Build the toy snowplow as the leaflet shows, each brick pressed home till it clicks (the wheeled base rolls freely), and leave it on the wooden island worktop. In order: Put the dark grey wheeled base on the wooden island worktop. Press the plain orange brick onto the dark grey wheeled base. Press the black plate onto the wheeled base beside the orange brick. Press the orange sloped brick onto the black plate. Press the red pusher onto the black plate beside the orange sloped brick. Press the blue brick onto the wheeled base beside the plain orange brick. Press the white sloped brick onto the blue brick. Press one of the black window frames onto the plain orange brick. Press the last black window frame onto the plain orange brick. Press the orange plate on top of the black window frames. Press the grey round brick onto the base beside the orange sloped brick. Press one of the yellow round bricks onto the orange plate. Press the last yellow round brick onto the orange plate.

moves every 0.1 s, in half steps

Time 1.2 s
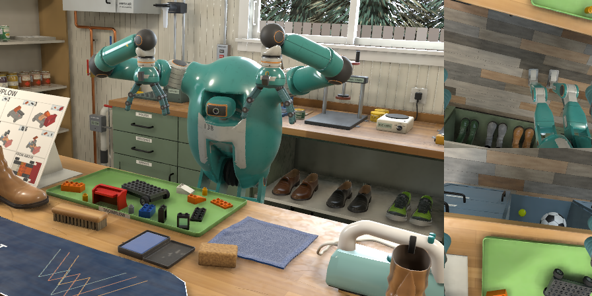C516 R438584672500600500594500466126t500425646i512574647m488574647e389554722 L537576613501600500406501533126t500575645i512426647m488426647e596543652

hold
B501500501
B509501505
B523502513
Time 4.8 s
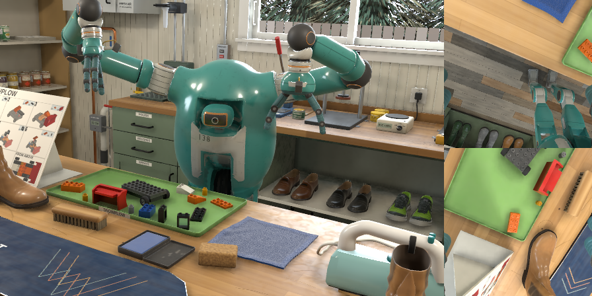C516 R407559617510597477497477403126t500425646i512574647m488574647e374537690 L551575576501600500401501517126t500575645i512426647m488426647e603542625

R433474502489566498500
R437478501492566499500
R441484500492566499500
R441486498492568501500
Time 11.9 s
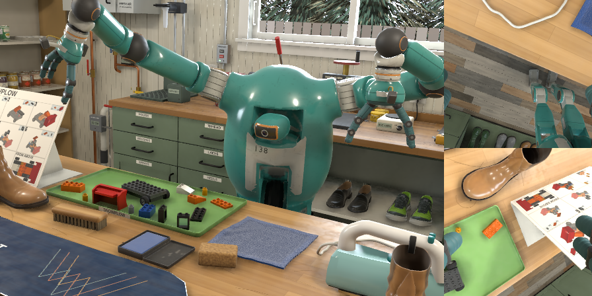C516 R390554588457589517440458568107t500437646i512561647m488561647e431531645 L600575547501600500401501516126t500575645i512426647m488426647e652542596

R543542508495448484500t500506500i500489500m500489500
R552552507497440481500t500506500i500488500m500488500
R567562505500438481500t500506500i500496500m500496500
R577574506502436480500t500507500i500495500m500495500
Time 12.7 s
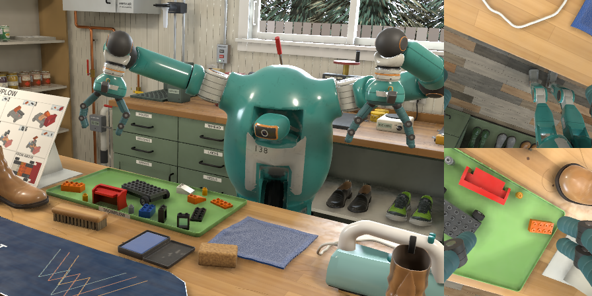C516 R421584590481598489403480490077t500450646i512544647m488545647e419539669 L600575547501600500401501516126t500575645i512426647m488426647e652543595

R580580504511438484500t500510500i500493500m500493500
R575576503513438487500t500503500i500501500m500501500e498510489
R569568504514438489500e502506477
R553552502514440489500
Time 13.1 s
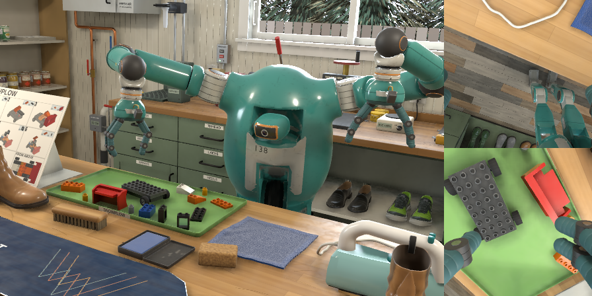C516 R438601591495600493417492445072t500454646i512544647m488544647e419542666 L600575547501600500401501516126t500575645i512426647m488426647e652542596

R542544502514444491500
R543546501510462496500
R546550502503484498500
R537542503
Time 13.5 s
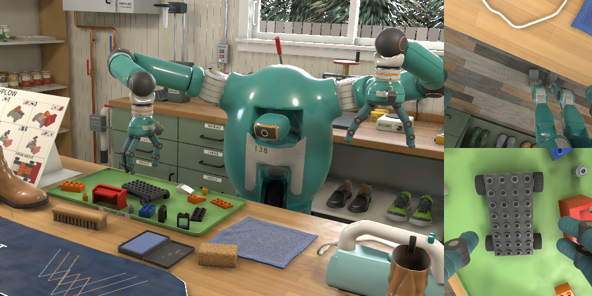C516 R448611591500600500436500423076t500453646i512546647m488546647e420545660 L600575547501600500401501516126t500575645i512426647m488426647e652543595

R520528502
R508514502
hold
hold
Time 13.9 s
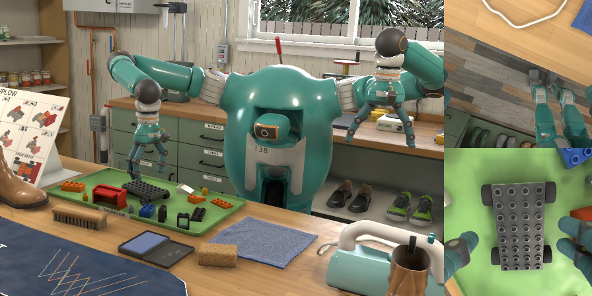C516 R451615591500600499436500423076t500453646i512546647m488546647e420546659 L600575547501600500401501516126t500575645i512426647m488426647e652542596

hold
hold
R494506502
R488514507
R483528511
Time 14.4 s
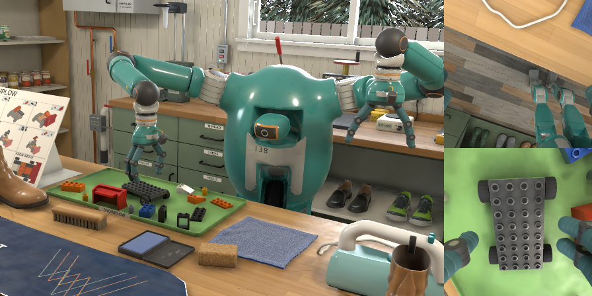C516 R449617592500600499436499423076t500453646i512546647m488546647e419546660 L600575547501600500401501516126t500575645i512426647m488426647e652543596

R481540512
R489542509
R497536502
R500526500
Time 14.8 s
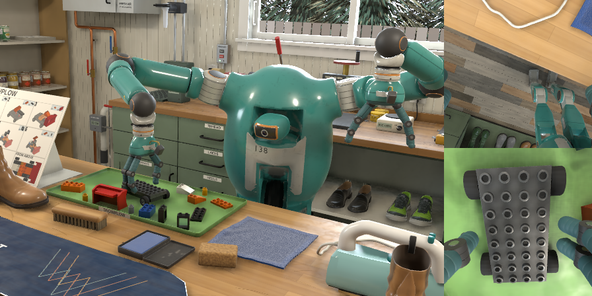C516 R447626594500600500436500423076t500453646i512546647m488546647e418549661 L600575547501600500401501516126t500575645i512426647m488426647e652543596

R500518500
R500510500
hold
hold
Rt500503500i500496500m500496500
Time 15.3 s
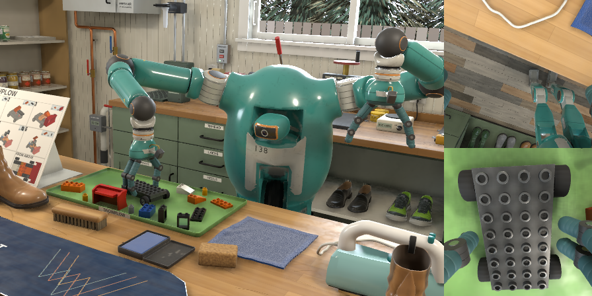C516 R447628594500600499436499423076t500453646i512546647m488546647e418550661 L600575547501600500401501516126t500575645i512426647m488426647e652542596

Rt500511500i500488500m500488500
hold
Rt500509500i500495500m500495500
Rt500500499
Rt500507498i500495499m500495499
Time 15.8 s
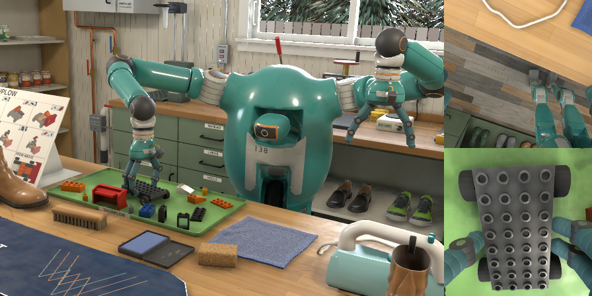C516 R447628594500600499436500423061t500460646i512538647m488538647e418550661 L600575547501600500401501516126t500575645i512426647m488426647e652543596

Rt500514497i500489498m500489498
Rt500519496i500485497m500485497
Rt500518497m500486498
Rt500519497i500485498m500485498
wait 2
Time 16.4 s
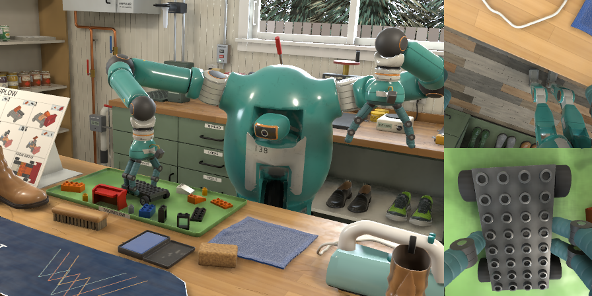C516 R447628594500600499436499423058t500462645i512537646m488537646e418550661 L600575547501600500401501516126t500575645i512426647m488426647e652543596

R500486500
R506472498
R531460492
R554456485503496501500
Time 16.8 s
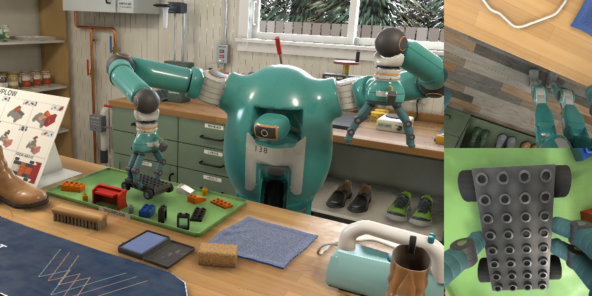C516 R451621593500600499436500423058t500462645i512537646m488537646e419548660 L600575547501600500401501516126t500575645i512426647m488426647e652542596

R558468483503474501500e514490463
R548486486500452500500e513494468
R540496489499440498500e508500476
R537500491499436498500e511504472
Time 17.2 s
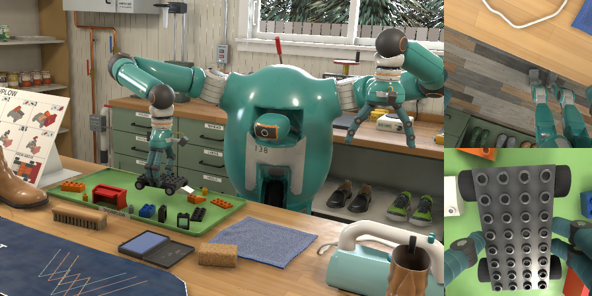C516 R462618590500600500468500405058t500462645i512537646m488537646e421547653 L600575547501600500401501516126t500575645i512426647m488426647e652542596

R546498487500432500500
R554498485500432500500
R563502484500432500500
R570502480499432498500
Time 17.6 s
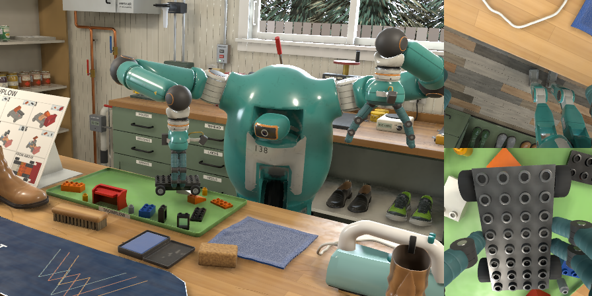C516 R474618586500600500520500402058t500462645i512537646m488537646e425549644 L600575547501600500401501516126t500575645i512426647m488426647e652542596

R573500480499432498500
R573500480500432500500e536504444
R573500480500432500500e540502444
R573502480499432498500e542506447
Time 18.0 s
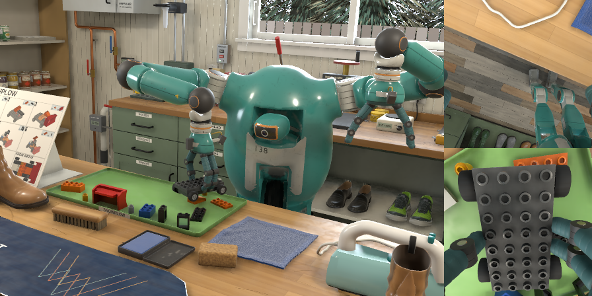C516 R491618582500600500566500425058t500462645i512537646m488537646e433551632 L600575547501600500401501516126t500575645i512426647m488426647e652543595

R573502480499434498500
R572500479499434498500
R573500480500432500500
R573500480500432500500
